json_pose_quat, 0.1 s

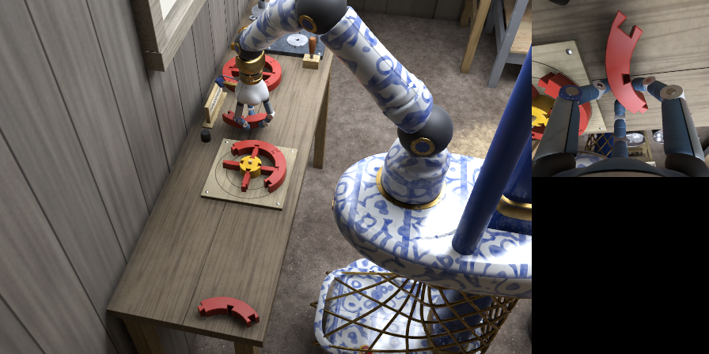R 489 -186 40, 0 0 -100, -59 -81 0, 32, tips 0 -22 146, 23 14 147, -20 11 145. Base. Camera 173 880 1047, 17 -65 -74, -97 -24 -2
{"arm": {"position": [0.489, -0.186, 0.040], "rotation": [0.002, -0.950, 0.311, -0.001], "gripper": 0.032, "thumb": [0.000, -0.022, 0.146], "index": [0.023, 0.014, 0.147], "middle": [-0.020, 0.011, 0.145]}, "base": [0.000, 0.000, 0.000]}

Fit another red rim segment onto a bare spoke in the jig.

{"arm": {"position": [0.480, -0.150, 0.069], "rotation": [-0.004, -0.948, 0.319, -0.002], "gripper": 0.017, "thumb": [0.000, -0.018, 0.145], "index": [0.015, 0.008, 0.144], "middle": [-0.016, 0.011, 0.144]}}
